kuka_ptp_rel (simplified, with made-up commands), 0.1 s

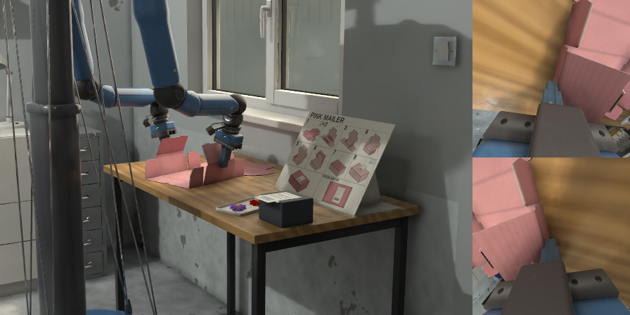R joints -3 7 78 15 -85 -1, 473 -141 832, -1 26 -97, 3 -97 -26, 0. L joints -2 4 82 14 -85 3, 459 146 830, 1 -25 -97, 4 -97 25, 0. Torso joints 803. Base. Camera -1270 -1868 1312, 71 68 -18, 69 -72 0

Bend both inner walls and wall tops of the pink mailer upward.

R: PTP_REL {A1 0.03, A2 0.04, A3 0.10, A4 -0.40, A5 -0.27, A6 -0.12}
L: PTP_REL {A1 0.37, A2 0.14, A3 -0.21, A4 0.01, A5 -0.05, A6 -0.37}
L: GRIP(0.4)
